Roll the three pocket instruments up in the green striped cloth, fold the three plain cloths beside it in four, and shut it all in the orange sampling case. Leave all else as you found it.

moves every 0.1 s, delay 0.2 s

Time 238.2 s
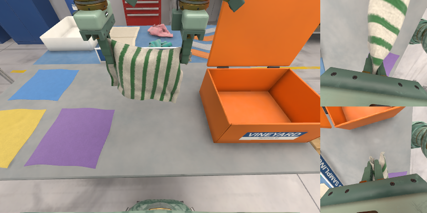C551 R519553334500600500500500400007e579496293 L465553334500600500500500400008e407508292 E500552

B500496500
B500496500
B500496500
B500496500
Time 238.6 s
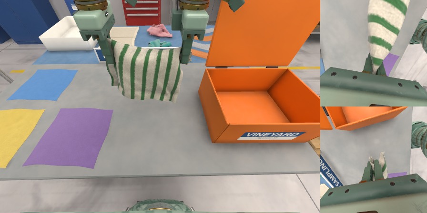C551 R519553334500600500500500400007e579496293 L465553334500600500500500400008e406508292 E500552

B500495500
B500495500
B500495500
B500495500
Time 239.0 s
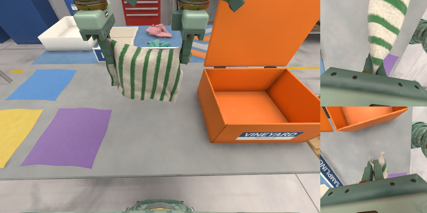C551 R519553334500600500500500400007e579496293 L465553334500600500500500400008e407508292 E500552

B500494500
B500494500
B500494500
B500495500
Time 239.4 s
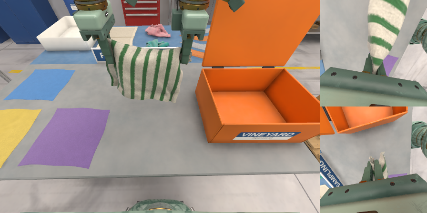C551 R519553334500600500500500400007e579496293 L465553334500600500500500400008e407508292 E500552

B500495500
B500494500
B500494500
B500495499
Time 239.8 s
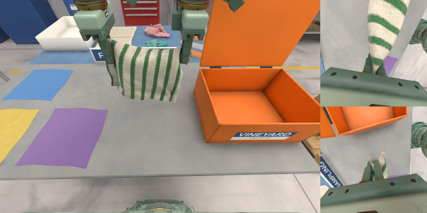C551 R519553334500600500500500400007e579496293 L466553334500600500500500400008e407508292 E500552

B500495499
B500495500
B500495501
B500495500
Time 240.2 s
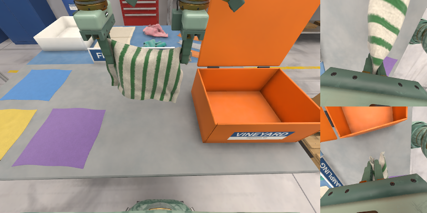C551 R519553334500600500500500400007e579496293 L465553334500600500500500400008e407508292 E500552

B500495500
B500495500
B500496500
B500496500
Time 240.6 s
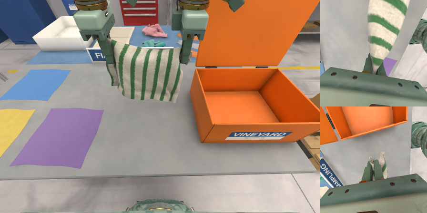C551 R519553334500600500500500400007e579496293 L465553334500600500500500400008e407508292 E500552

B500497500
B500497500
B500497500
hold
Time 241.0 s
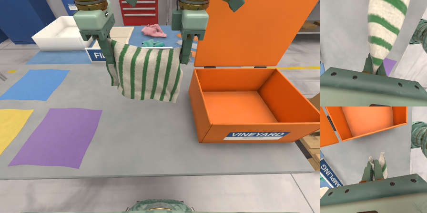C551 R519553334500600500500500400007e579496293 L465553334500600500500500400008e407508292 E500552

B500498500
hold
B500498500
hold
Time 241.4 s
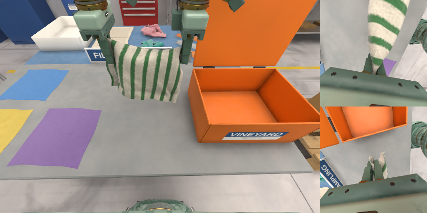C551 R519553334500600500500500400007e579496293 L465553334500600500500500400008e407508292 E500552

hold
hold
hold
B500499500
